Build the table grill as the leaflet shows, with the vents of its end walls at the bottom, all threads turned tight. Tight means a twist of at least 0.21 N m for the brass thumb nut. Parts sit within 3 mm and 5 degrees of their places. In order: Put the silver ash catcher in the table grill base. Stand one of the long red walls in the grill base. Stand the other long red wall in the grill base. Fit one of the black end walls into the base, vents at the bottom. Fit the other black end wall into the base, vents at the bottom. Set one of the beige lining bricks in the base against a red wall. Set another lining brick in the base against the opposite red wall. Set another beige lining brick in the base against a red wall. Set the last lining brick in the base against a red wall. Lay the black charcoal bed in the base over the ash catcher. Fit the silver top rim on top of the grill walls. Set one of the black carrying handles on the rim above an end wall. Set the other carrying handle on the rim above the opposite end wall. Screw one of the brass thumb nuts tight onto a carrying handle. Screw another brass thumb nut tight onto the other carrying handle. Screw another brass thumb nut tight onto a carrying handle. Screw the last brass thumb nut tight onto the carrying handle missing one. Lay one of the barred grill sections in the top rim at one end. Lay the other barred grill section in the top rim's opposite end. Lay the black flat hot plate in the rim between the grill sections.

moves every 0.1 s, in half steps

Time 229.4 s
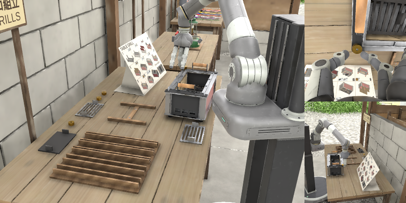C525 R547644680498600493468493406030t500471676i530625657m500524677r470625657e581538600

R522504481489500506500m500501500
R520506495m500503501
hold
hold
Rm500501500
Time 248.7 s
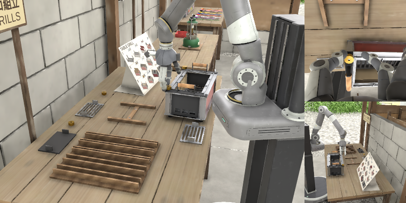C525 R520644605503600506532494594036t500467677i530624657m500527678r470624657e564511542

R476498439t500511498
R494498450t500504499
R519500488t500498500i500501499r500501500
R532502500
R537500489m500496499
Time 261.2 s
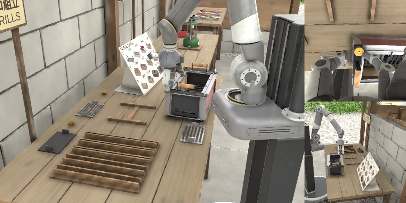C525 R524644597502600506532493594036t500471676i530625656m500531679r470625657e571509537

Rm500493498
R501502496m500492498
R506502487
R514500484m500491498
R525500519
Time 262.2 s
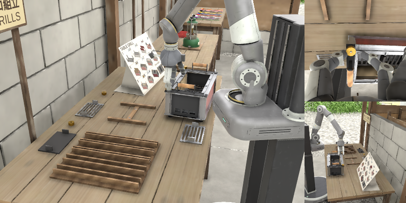C525 R525644603503600505531494595037t500465677i530625656m500526678r470625657e567510540

R465500527t500507499
R475498525t500510498
R477498481t500511498
R476500439t500512497
R494500450t500505499
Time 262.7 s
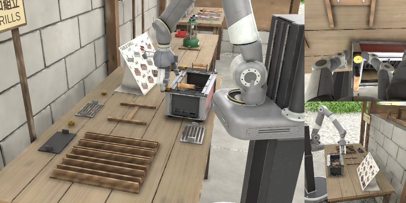C525 R518644598503600506532493595031t500474675i530625656m500529679r470625657e564510538

R517500488t500499500
R534502500t500496501
R539500489m500496499
R529498478m500495499
R519500477m500493498
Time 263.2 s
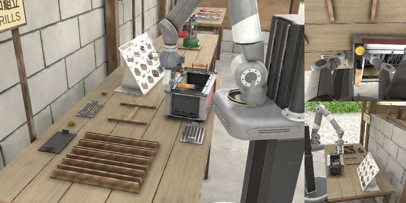C525 R525644596502600507532493594037t500471676i530625656m500532679r470625657e571508537

R513502504m500492498
R506502529500498500500m500491498
R490502532500488500500
R478502519502478498500m500501500
R483502506504472498500m500503501
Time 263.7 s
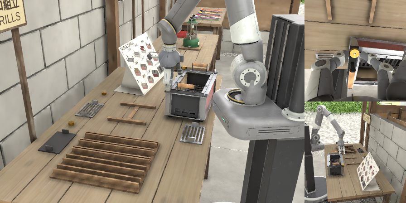C525 R523645600503600508521492598030t500471676i530625656m500524677r470625657e568509538

R494502501504470499500
R502500500504472501500
R502500500504472501500m500501500
R500502500504472499500
R500502500504474499500
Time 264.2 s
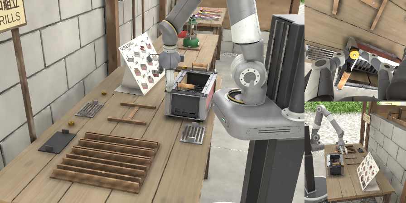C525 R523645601500599512493488599032t500471676i530625656m500527678r470625657e570509538

R500502500502486500500
R500500500
R500500500500500500500
hold
Rt500504500m500496500
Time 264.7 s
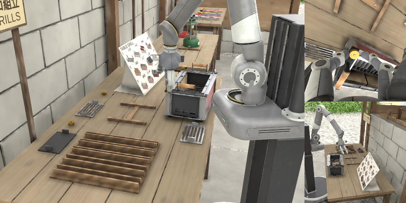C525 R523645601499599512489488599032t500471676i530625656m500527678r470625657e571509538

Rt500505500m500490500
Rt500505500m500495500
Rt500499500m500495500
Rt500505498i500499501m500493497r500499501
Rt500516494i500494505m500476490r500496503
Rt500527489i500493506m500463481r500493506
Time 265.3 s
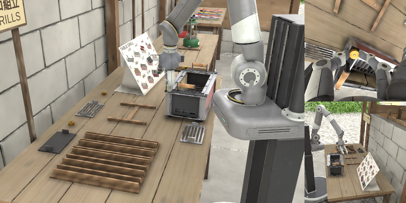C525 R523645601499599512489488599021t500474676i530623658m500519677r470623658e571509538

Rt500529487i500492506m500461478r500493506
Rt500529487i500492506m500460478r500492506
Ri500492506r500492506
R498498500500502500500i500492505r500492506
R498498500500514500500i500492505r500492505
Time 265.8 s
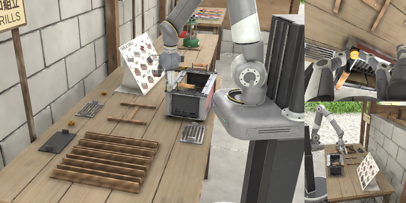C525 R523645600500599512490488599019t500476675i530611667m500518677r470612667e570509538

R500498500500528500500i500492505r500493505
R500498500502534500500i500492505r500495503
R500498500502534500500i500492505r500496502
R500498500500534502500i500492504r500499500
R500498502500536502500r500498501
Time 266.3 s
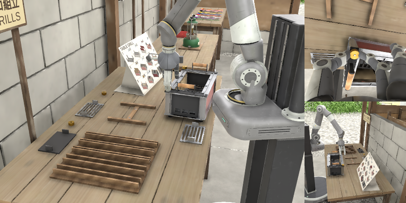C525 R523645600503599512519488597019t500476675i530599675m500518677r470603673e568509538

R500498502500536500500r500496502
R498498500500536500500
R498498500500536500500
R500498502500536500500i500498501r500497501e492502503
R500498500500536500500
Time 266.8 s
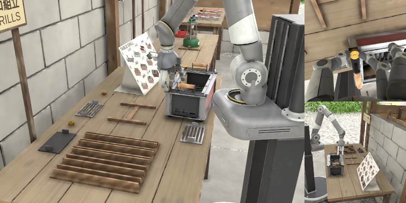C525 R523645600507599510550488586019t500476675i530596676m500518677r470599675e565510538

R500498502500534500500r500497501
R500498500502520500500r500497501
R500498500502508500500
hold
hold
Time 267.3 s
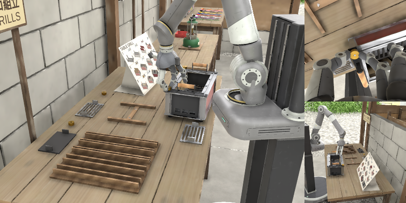C525 R523645600508599509563488577019t500476675i530594676m500519677r470595676e564510537

R500498502500518500500
R500498502500532500500
R500498500500524500500
hold
hold
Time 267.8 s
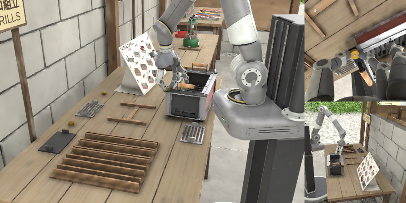C525 R523645600509599508573488568019t500476675i530594677m500519678r470595676e563511537

Rt500521491m500468484
Rt500507498m500488496
Rt500499500m500501500
Rt500498500m500502500
Rt500497500m500503500
Rt500497500m500503500
Rt500495500i500515492m500507500r500514493
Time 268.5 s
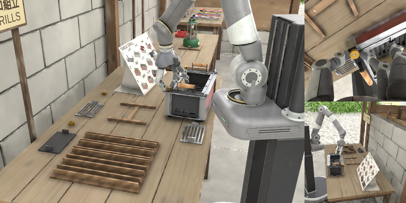C525 R523645600509599508573488567027t500472676i530594677m500523678r470595676e563511537

Ri500520489m500506500r500520489
Rt500499500i500523485m500504500r500522486
Ri500515489r500515489
Ri500510492r500510492
Ri500506495r500507495
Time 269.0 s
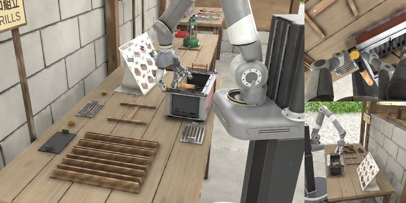C525 R523645600509599508574488567035t500469676i530621660m500528678r470620661e563511537

Ri500504497
hold
hold
R500476500t500498500m500502500r500501499
R494454499
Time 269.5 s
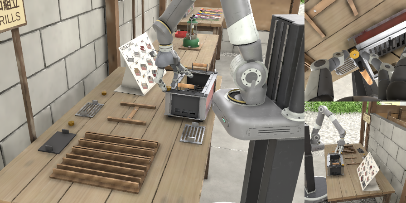C525 R523643600509599508574488567036t500469676i530625657m500529678r470623659e564510537

R463458495500492500500m500502500r500502498
R426478487500484500500
R403504482500480500500t500499500
R401520483498478500500
R401526483498476500500r500503497
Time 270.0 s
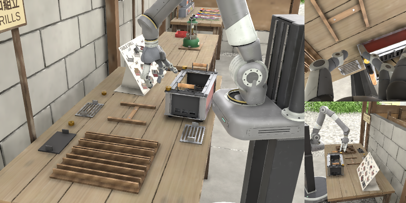C525 R504639597508599509563488576039t500467676i530625657m500530678r470623659e556513536

R401526483498474502500
R401526483498474502500
R401526483498472502500
R399528483498470502500
R401528483499470504500
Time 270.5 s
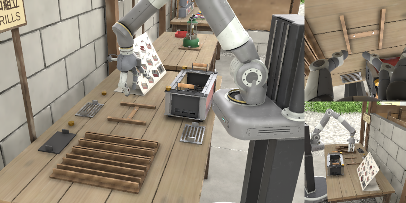C525 R476647592506599509541490591040t500467676i530625657m500530678r470622659e537523536

R401526483501470504500
R401526483500470502500
R401528483498470502500
R401528485498470502500
R401526485498472502500
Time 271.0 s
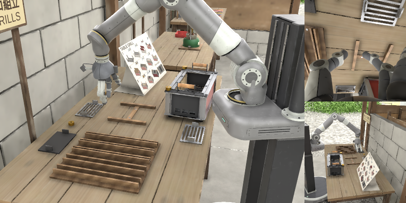C525 R449654587503600509513491599040t500467676i530625657m500530678r470622659e522536538

R401526483498472502500
R399526485498474502500
R401528485498476502500
R401530485498476502500
R405534484499478504500
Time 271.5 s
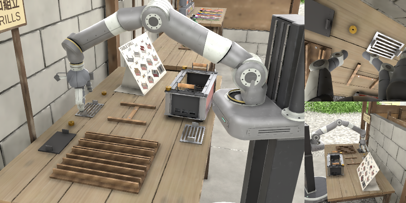C525 R421662581501600507489493599040t500467676i530625657m500530678r470622659e506558542

R430538491501484504500
R457538495500490502500
R480522499
hold
R498498500
